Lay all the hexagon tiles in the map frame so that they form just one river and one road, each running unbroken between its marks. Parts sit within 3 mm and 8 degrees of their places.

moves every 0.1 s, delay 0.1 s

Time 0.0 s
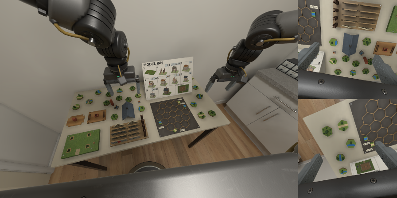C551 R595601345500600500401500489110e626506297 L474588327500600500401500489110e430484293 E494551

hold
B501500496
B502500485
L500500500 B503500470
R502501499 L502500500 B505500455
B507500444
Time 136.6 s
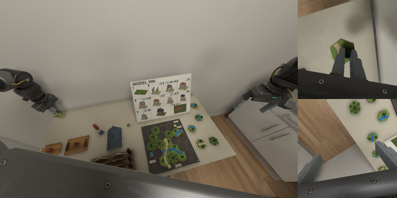C550 R622602316500600500401500516110e640507262 L346646341499600500525500597012e353553286 E509550

L561482493500495499500
L563485493500494499500
L563488493499494499500
L564491493499494500500
L564493492499494500500e513493524
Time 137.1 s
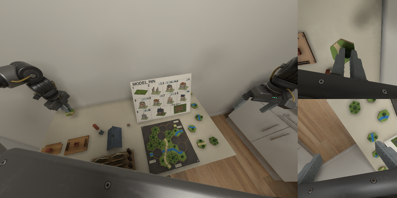C550 R622602316500600500401500516110e640507262 L374637338500600501515499599012e352551285 E509550

L564496492499494499500e515489527
L564498492499495499500e519487532
L564500492499495499500e525491537
L564500492499494499500e529493539
L564501492499494499500e536493542
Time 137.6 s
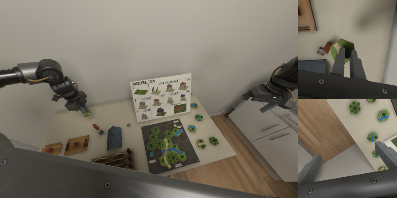C550 R622602316500600500401500516110e640507262 L404635335499600501506499600012e360547298 E509550

L564500493500494499500e542487543
L564499493500495500500e548487544
L564499492500495500500e550491542
L563501492499494500500e553497539
L563500493500494499500e556498535
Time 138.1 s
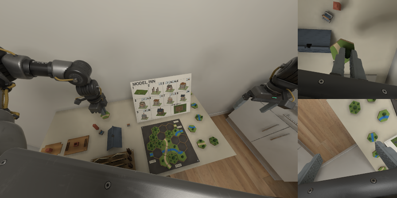C550 R622602316500600500401500516110e640507262 L434635331499600500497500600012e381542319 E509550

L563500493500494499500e560499532
L563500492500495499500e562498528
L562500492500495500500e565501523
L562500493500494500500e565502518
L562500493500494500500e563502514
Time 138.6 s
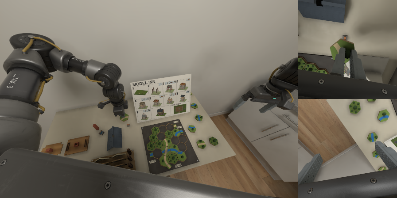C550 R622603316500600500401500516110e640507262 L465636328500600500487500599012e410542334 E509550

L563499493500494499500e564501509
L563500492500495499500
L563500492500495499500e565496500
L562500493500495500500e566491495
L561502494500494500500e562495492
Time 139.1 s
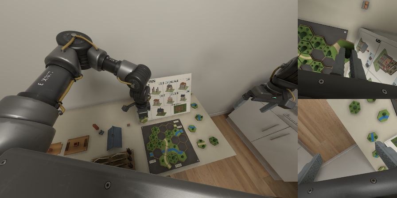C550 R622602316500600500401500516110e640507262 L495636324500600500478500598012e441542338 E509550

L556514494500494500500e556511491
L548527494500494499500e549524490
L536537496501495499500
L525539498501495499500e525537494
L514536499501495499500e514536496
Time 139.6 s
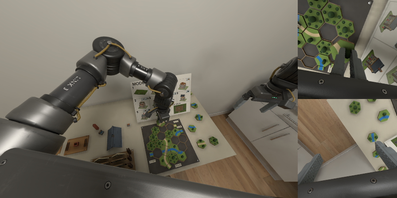C550 R622602316500600500401500516110e640507262 L520644321500600500469500595012e467547334 E509550

L507531499
L502524499500498500500
L500518499
L500510500
hold
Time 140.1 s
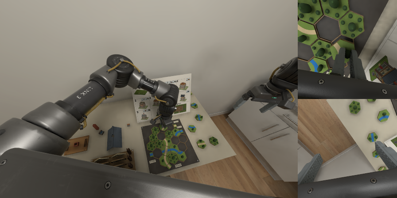C550 R622603316500600500401500516110e640507262 L524658321500600500464500593012e472560332 E509550

hold
hold
L499504499
L499508499
L499511499
L499510499
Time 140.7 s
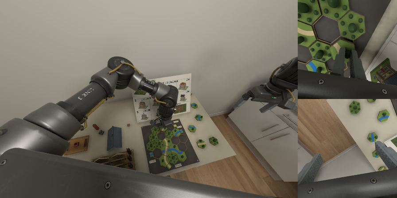C550 R622603316500600500401500516110e640507262 L524660321500600500464500593012e472562332 E509550

L500508500
L500507500
hold
hold
hold
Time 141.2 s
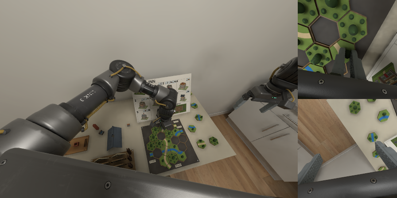C550 R622603316500600500401500516110e640507262 L524664321500600500464500593012e472564332 E509550

L500501500500500500510
L500501500500500500509
hold
hold
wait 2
L499493500
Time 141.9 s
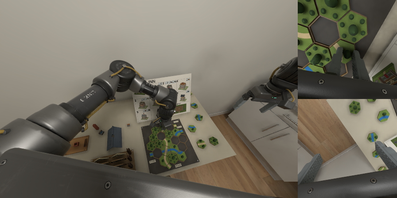C550 R622603316500600500401500516110e640507262 L524664321500600500464500593021e472565331 E509550

L499485500
L497476500
L492470501500500500530
L482467504e481473509
L471466506e470471511
